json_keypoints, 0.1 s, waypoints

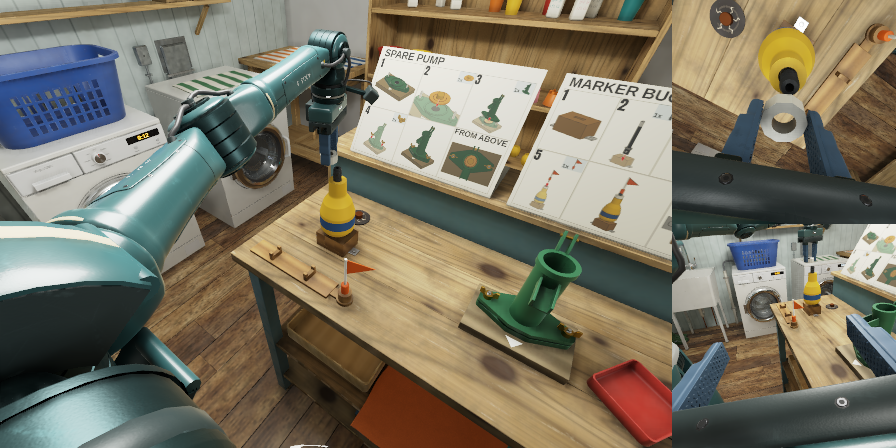R 287 -269 315, 26 96 -7, 96 -24 16, 110. L 604 436 268, -1 0 -100, -95 -32 0, 39. Base. Head 36 40. Camera 98 50 599, 62 45 -64, 59 -81 0
{"right": {"points": [256.1, -384.8, 323.6, 224.7, -253.3, 304.7, 349.1, -284.9, 325.3]}, "left": {"points": [604.7, 435.7, 387.6, 576.3, 426.6, 267.7, 631.9, 445.5, 267.5]}, "base": [0.0, 0.0, 0.000], "head": [0.628, 0.698]}

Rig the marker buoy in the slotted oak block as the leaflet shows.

{"right": {"points": [256.1, -384.8, 323.3, 224.6, -253.3, 304.4, 349.1, -284.9, 325.0]}, "left": {"points": [609.3, 419.1, 383.6, 585.6, 411.6, 263.7, 631.7, 427.5, 263.5]}, "base": [0.1, -0.3, -0.001], "head": [0.621, 0.698]}
